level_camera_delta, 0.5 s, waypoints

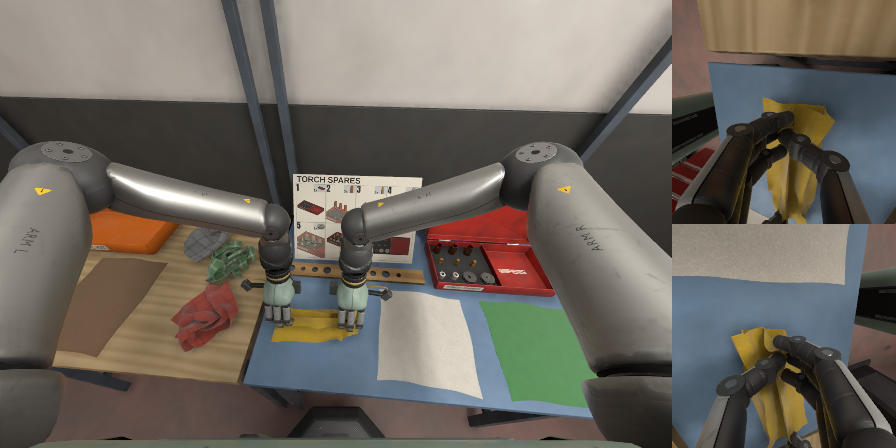R 38 623 241, -3 95 -31, -9 -31 -95, 0, tips 0 -8 145, 23 -3 144, 0 9 148, -23 1 145. L -146 624 254, -3 95 -30, 8 31 95, 0, tips 0 5 144, 23 2 145, 0 -11 149, -23 -2 146. Base. Head 0 45. Camera 671, 0 71 70, 100 0 0

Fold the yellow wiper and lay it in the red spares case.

R500504517496500500500t500505498i500501501m500491497r500500501 L500504516496501500500t500496499i500499501m500511496r500500500 B500500500
